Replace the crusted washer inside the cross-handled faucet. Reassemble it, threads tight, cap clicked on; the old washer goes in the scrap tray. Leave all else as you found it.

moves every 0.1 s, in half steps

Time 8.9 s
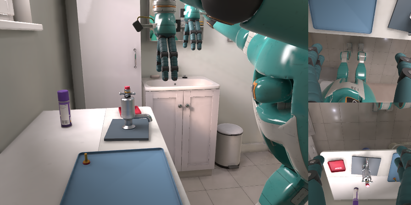C516 R535513493500600500514500401126t500425646i512574647m488574647e573486549 L506527415500600500484500599126t500575645i512426647m488426647e529487347

hold
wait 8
L500500500500502500500t500499500i500501500m500501500
L499500499500510500500t500491500i500509500m500509500e503490497
L499500496500518500500t500488500i500512500m500512500e504482496
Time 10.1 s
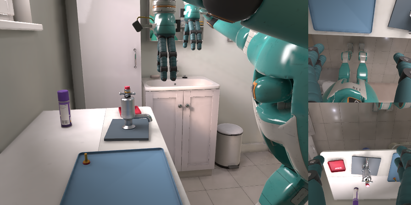C516 R535513493500600500514500401126t500425646i512574647m488574647e573486549 L506527415500600500489500599121t500570646i512432647m488432647e529487347

L497498494500522500500t500489500i500511500m500511500
L497500494500524500500t500492500i500511500m500511500
L496500493500524500500t500493500i500511500m500511500
Re500502500 L498498491500522500500t500494500i500511500m500511500e506488492
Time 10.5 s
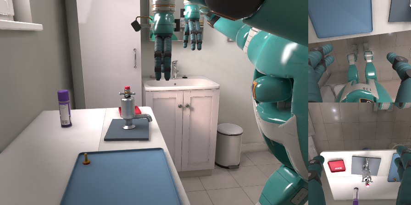C516 R535513493500600500514500401126t500425646i512574647m488574647e574485549 L505527414500600500507500600095t500558646i512446647m488446647e529486346

L496498490500522500500t500494500i500511500m500511500e509480489
L496498490500524500500t500494499i500511496m500511496e508484490
L496498490500524500500t500493499i500511492m500511492e502498493
L495498488500522500500t500492499i500513485m500513485e500504492
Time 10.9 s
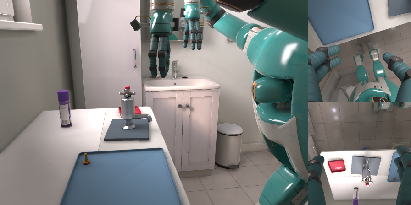C516 R535513493500600500514500401126t500425646i512574647m488574647e573486549 L504526412500600500525500597073t500550645i512461641m488461641e531483344

L495500486500522500500t500491496i500512487m500512487
L494500484500524500500t500490493i500511492m500511492
L494500484500524500500t500491490i500509497m500509497
L492498483500522500500t500488487i500505499m500505499
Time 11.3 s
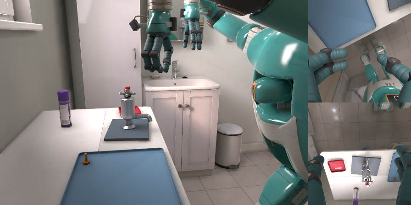C516 R535513493500600500514500401126t500425646i512574647m488574647e573486549 L503526408500600500541500591046t500538637i512474631m488474631e531484341

L492498483500522500500t500490491i500504500m500504500
L491498481500524500500t500492495
L491498481500524500500t500494499e508490485
L491500481500522500500t500495500e511482485
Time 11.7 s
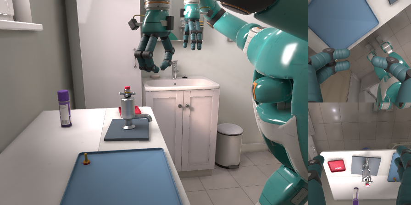C516 R535513493500600500514500401126t500425646i512574647m488574647e573486549 L501526404500600500557500582033t500527629i512477631m488477631e531484338

L492500483500522500500t500499500i500504499m500504499e508488488
L495500483500524500500t500498500i500501500m500501500e504502486
L494498484500524500500i500499500m500499500
L494502484500522500500i500498500m500498500
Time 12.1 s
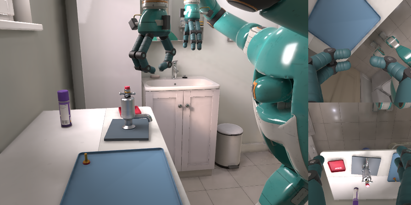C516 R535513493500600500514500401126t500425646i512574647m488574647e574486549 L500526400500600500571500571030t500525630i512478631m488478631e532484335

L494500487500522500500
L495500488500524500500
L495500488500524500500
L495502488500522500500
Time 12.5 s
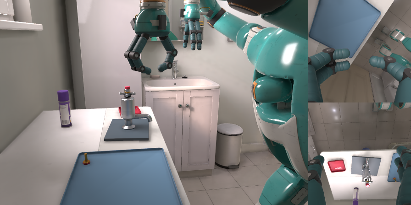C516 R535513493500600500514500401126t500425646i512574647m488574647e574486549 L499526398500600500582500557031t500524630i512477630m488477630e533485334

L496502490500522500500
L496502493500522500500
L497502494500524500500
L497502494500524500500
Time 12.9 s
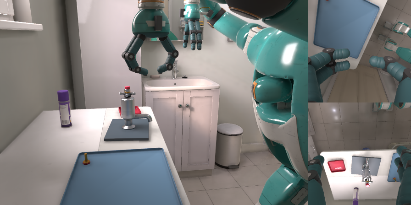C516 R535513493500600500514500401126t500425646i512574647m488574647e574486549 L498526396500600500590500544031t500524630i512477630m488477630e533486332

L497502494500522500500
L499502496500522500500e503492494
Re497504500 L499502499499524501500e509480498
L500502500499522501500
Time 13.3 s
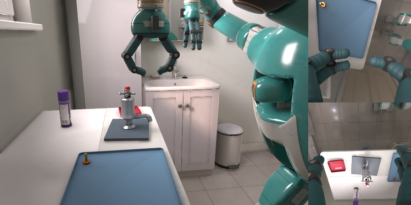C516 R535513493500600500514500401126t500425646i512574647m488574647e574486549 L497527395500600500597500525031t500524630i512477630m488477630e533484332

L500504500500512500500
hold
hold
hold
B500498500
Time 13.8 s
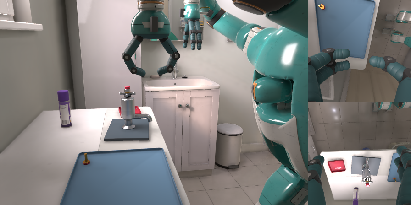C516 R535513493500600500514500401126t500425646i512574647m488574647e573486549 L497527395500600500598500522031t500524630i512477630m488477630e533485332

B501494499
B502490499
B502486498
B502482497
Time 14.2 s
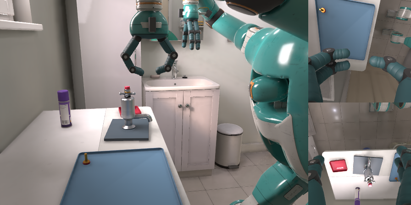C516 R534513497500600500514500401126t500425646i512574647m488574647e572486553 L496527399500600500598500521031t500524630i512477630m488477630e532485336

B503478497
B504475497
B504472497
B504470496
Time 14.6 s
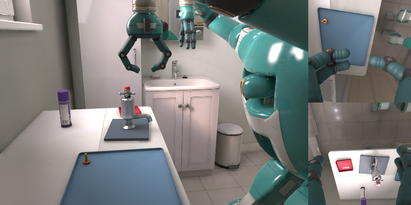C516 R532513506500600500513500401126t500425646i512574647m488574647e571486564 L493527409500600500598500521031t500524630i512477630m488477630e528485347

B505468495
B505466495
B505464495
B505463495
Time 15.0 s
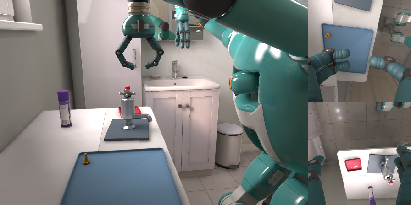C516 R528513524500600500512500401126t500425646i512574647m488574647e568486579 L488527427500600500598500519031t500524630i512477630m488477630e522485363

B505462495
B505462495
B506463495
B506464495
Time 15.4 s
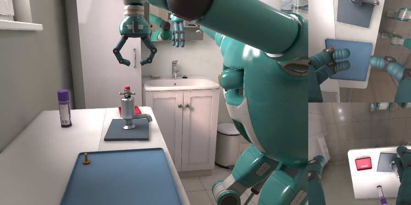C516 R525513542500600500510500401126t500425646i512574647m488574647e566486596 L484527446500600500598500517031t500524630i512477630m488477630e517485380

B505465496
B504466496
B504468496
B504471496
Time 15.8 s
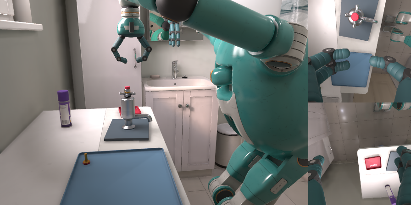C516 R523513557500600500509500400126t500425646i512574647m488574647e564486611 L480527462500600500599500516031t500524630i512477630m488477630e512485396

B504474496
B504477497
B503480498
B502484498
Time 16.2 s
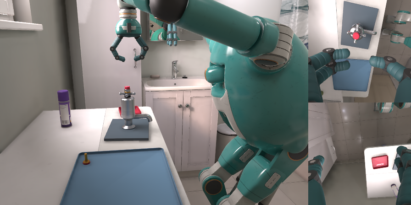C516 R521513568500600500508500400126t500425646i512574647m488574647e563486622 L477527473500600500599500515031t500524630i512477630m488477630e509485407

B502488498
B501492499
hold
hold
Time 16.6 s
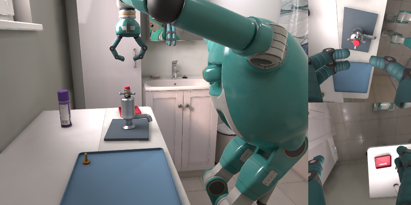C516 R520513572500600500507500400126t500425646i512574647m488574647e562486626 L476527478500600500599500515031t500524630i512477630m488477630e507485411

hold
hold
hold
hold
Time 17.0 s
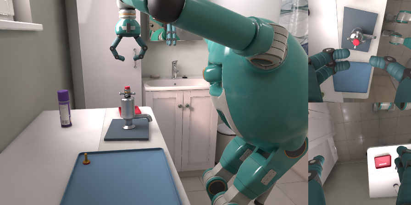C516 R520513572500600500507500400126t500425646i512574647m488574647e563486626 L476527477500600500599500515031t500524630i512477630m488477630e508485411

hold
L500502500
L496512498
L493526495
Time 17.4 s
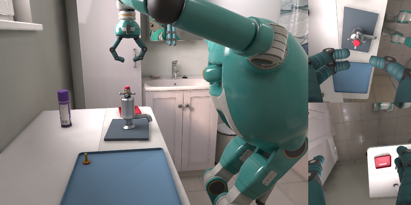C516 R520513572500600500507500400126t500425646i512574647m488574647e563486626 L476529477500600500599500515031t500524630i512477630m488477630e507485411

L490542492
L490556492
L493564495
L497562500
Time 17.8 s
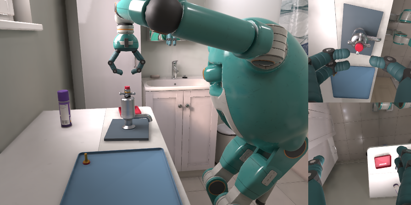C516 R520513572500600500507500400126t500425646i512574647m488574647e562486626 L474541476500600500599500515031t500524630i512477630m488477630e506491409

L500550500
L501536501
L500524500
L500514500
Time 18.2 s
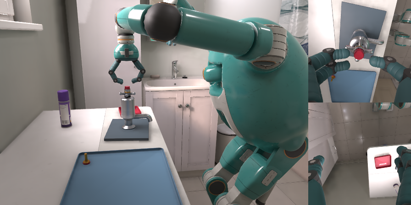C516 R520513572500600500507500400126t500425646i512574647m488574647e563486626 L474549476500600500599500515031t500524630i512477630m488477630e505496408

L500506500
L500502500
hold
hold
L500508497
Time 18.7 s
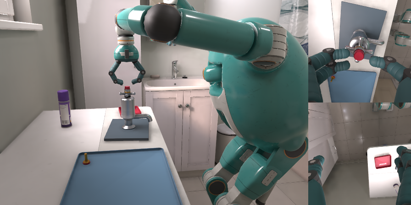C516 R520513572500600500507500400126t500425646i512574647m488574647e563486626 L474549476500600500599500515031t500524630i512477630m488477630e505496408

L500516497t500495500i500504500m500504500
L499518499i500505500m500505500
L500512500t500495500i500505500m500505500
L500506500t500497500i500505500m500505500
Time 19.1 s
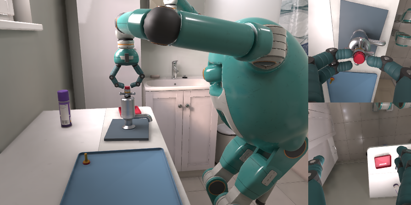C516 R520513572500600500507500400126t500425646i512574647m488574647e562486626 L474553475500600500599500515021t500519630i512481630m488481630e505498408

L500502500t500498500i500505500m500505500
Lt500498500i500505500m500505500
Lt500497500i500505500m500505500
Lt500496500i500505500m500505500
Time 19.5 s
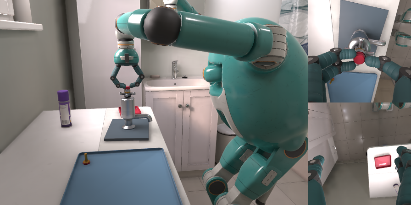C516 R520513572500600500507500400126t500425646i512574647m488574647e562486626 L474553475500600500599500515013t500517630i512487631m488487631e505498408

Lt500496500i500505500m500505500
Lt500501500i500505500m500500499
Lt500494496i500505497m500506497
Lt500487491i500510493m500511493
L503498500t500484489i500512491m500513492
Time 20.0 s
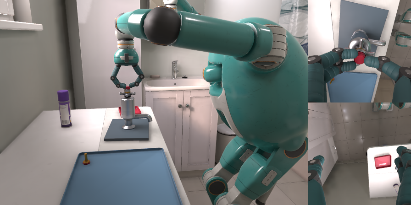C516 R520513572500600500507500400126t500425646i512574647m488574647e562486626 L474553475500600500599500515010t500516629i512489631m488488631e505498408

L501492501t500487492i500510493m500511494
L500488500i500511493
L500482500t500486491i500512492m500514492
L500480500m500513493
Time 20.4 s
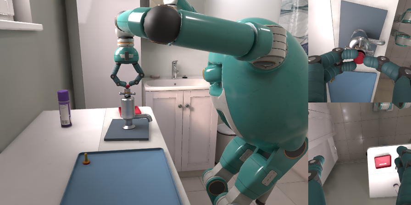C516 R520513572500600500507500400126t500425646i512574647m488574647e562486626 L474551475500600500599500515009t500514629i512490631m488488631e505497408

L500484500t500489493i500509494m500511494
L500490500
hold
hold
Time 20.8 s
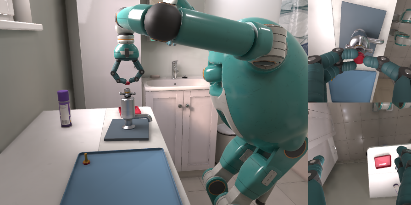C516 R520513572500600500507500400126t500425646i512574647m488574647e562486626 L474548476500600500599500515009t500514629i512490631m488488631e505496408

hold
L499496490500498500500t500492495i500508495m500509495
L500492479500496500500t500493496i500506496m500507496
L500500465500496500500t500495497i500505496m500506496
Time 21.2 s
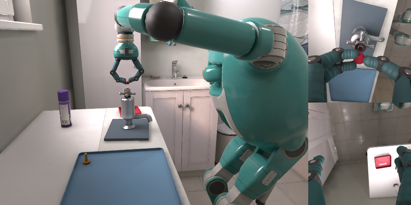C516 R520513572500600500507500400126t500425646i512574647m488574647e562486626 L474547472500600500599500517009t500515629i512490630m488488631e506496406

L501514448500496500500t500496498i500504497m500505497e516500458
L499528431500496500500
L500536419501496499500t500499500i500501499m500503499
L501548412501496499500
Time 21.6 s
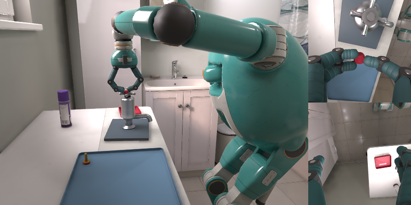C516 R520513572500600500507500400126t500425646i512574647m488574647e562486626 L474554457500600501598500520009t500515629i512490630m488488631e511498394

L500554408499496499500
L500558408499496499500t500498498m500503498
L502560409500496500500t500497498i500502498
L501564412500496500500e544518447
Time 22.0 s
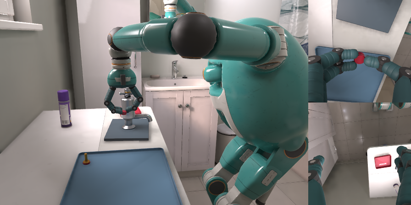C516 R520513572500600500507500400126t500425646i512574647m488574647e563486626 L474567436501600500597499523010t500516629i512490630m488488630e520504380

L498566415499496501500i500502499
L500568422499496501500
L501568429500496500500
L500560443500496500500
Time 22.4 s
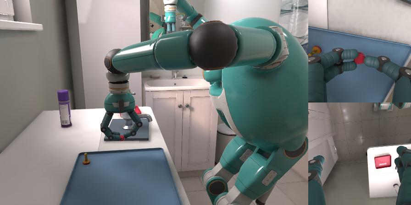C516 R520513572500600500507500400126t500425646i512574647m488574647e563486626 L474582419500600500597500526010t500516629i512490630m488488630e528509371

L501552459500496500500
L500542473500496500500
L499532484500496500500
L499522493500494500500
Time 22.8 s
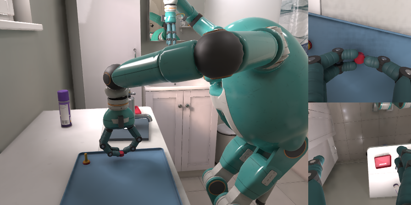C516 R520513572500600500507500400126t500425646i512574647m488574647e563486626 L475591414501600500596499529010t500516629i512490630m488488630e530512369

L500514497
hold
L500502500
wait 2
L500502500
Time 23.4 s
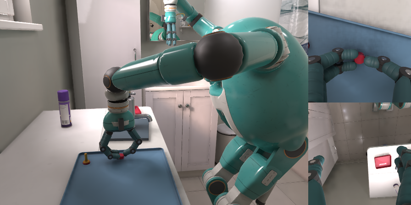C516 R520513572500600500507500400126t500425646i512574647m488574647e563486626 L475592414501600500595499530010t500516629i512490630m488488630e530513369

L500506500
L500510500
L500508500
L500508500
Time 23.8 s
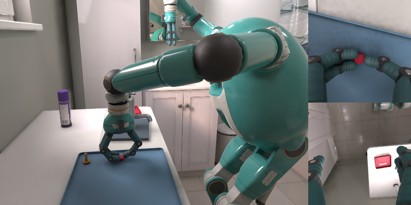C516 R520513572500600500507500400126t500425646i512574647m488574647e563486626 L475593414501600500595499530010t500516629i512490630m488488630e530514369

L500508500
Lt500499499i500501499m500502499
Lt500500501i500500499m500501500
Lt500502500i500499500m500499500
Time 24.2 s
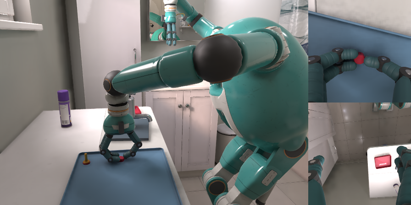C516 R520513572500600500507500400126t500425646i512574647m488574647e563486626 L474594414501600500595499530010t500516629i512489630m488488630e530515369

Lt500503500i500497500m500497500
Lt500505500i500496500m500495500
Lt500508500i500490500m500490500
Li500490500m500491500
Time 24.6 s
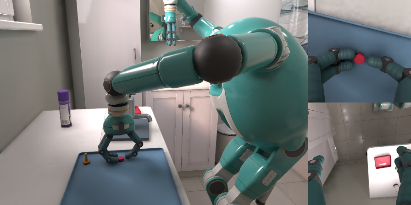C516 R520513572500600500507500400126t500425646i512574647m488574647e563486626 L475595414501600500595499530023t500522629i512483630m488481630e530515369

hold
hold
Lt500500501
hold
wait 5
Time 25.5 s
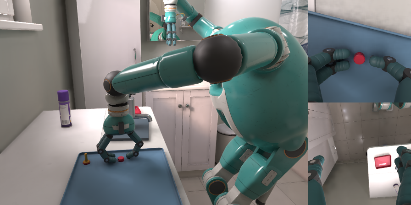C516 R520513572500600500507500400126t500425646i512574647m488574647e563486626 L475594414501600500595499530030t500524630i512477630m488477630e530515369

L501486501500502500500
L501470504500508500500
L499456514499522501500
L499446525500532500500
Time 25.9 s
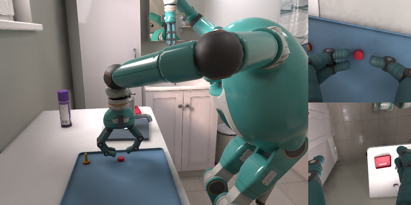C516 R520513572500600500507500400126t500425646i512574647m488574647e563486626 L475589415500600500598500522030t500524630i512477630m488477630e530512369

L499436544500536500500e485470513
L500430559500538500500e478470520
L499428571500538500500e469472531
L500430578500538500500
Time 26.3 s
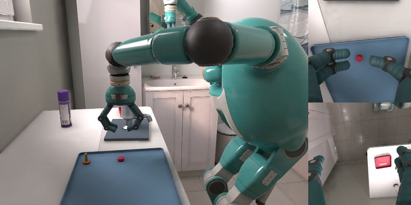C516 R520513572500600500507500400126t500425646i512574647m488574647e562486626 L474576425500600500600500497030t500524630i512477630m488477630e525506374

L499430582500538500500
L500438584500538500500
L499440588500538500500
L497442589500538500500
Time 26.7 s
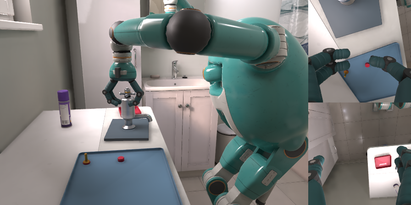C516 R520513572500600500507500400126t500425646i512574647m488574647e563486626 L474559446500600500594500465030t500524630i512477630m488477630e516501385

L500446589500536500500
L500452589500536500500
L499464582500538500500e468478569
L498476572500538500500
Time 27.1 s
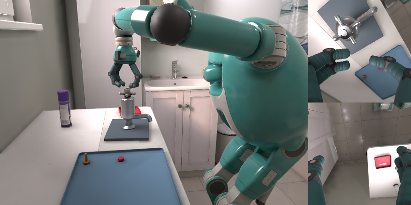C516 R520513572500600500507500400126t500425646i512574647m488574647e563486626 L474550463500600500582500443030t500524630i512477630m488477630e508497400

L499492558500538500500
L499504541500538500500
L500514524501536501500
L499516511501534501500
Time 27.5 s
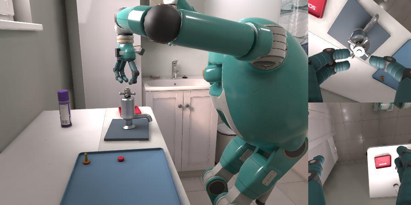C516 R520513572500600500507500400126t500425646i512574647m488574647e562486626 L474549475500600500560500420030t500524630i512477630m488477630e505497408

L500510503500522500500
L500504500
hold
hold
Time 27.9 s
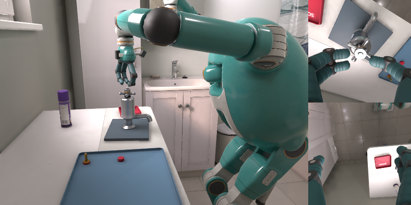C516 R520513572500600500507500400126t500425646i512574647m488574647e562486626 L474550476500600500551500414030t500524630i512477630m488477630e505499408

L501510499
L503520497501500499500t500495500i500504501m500504501
L501522499t500494500
L499516499i500505500m500505500
